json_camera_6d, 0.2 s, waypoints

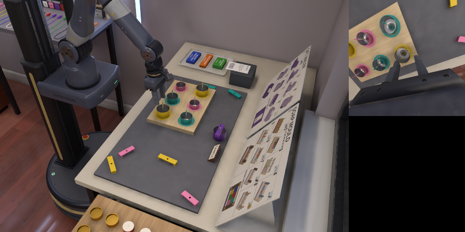R -62 -74 1331, 10 77 62, -49 58 -64, 41. Base. Camera 971, 0 -74 -67
{"arm": {"position": [-0.062, -0.074, 1.331], "rotation": [0.864, 0.242, -0.441, -0.492, 0.585, -0.645], "gripper": 0.041}, "base": [0.000, 0.000, 0.000]}

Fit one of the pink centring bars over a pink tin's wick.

{"arm": {"position": [-0.089, -0.045, 1.302], "rotation": [0.825, 0.301, -0.477, -0.559, 0.555, -0.616], "gripper": 0.080}, "base": [0.000, 0.000, 0.000]}
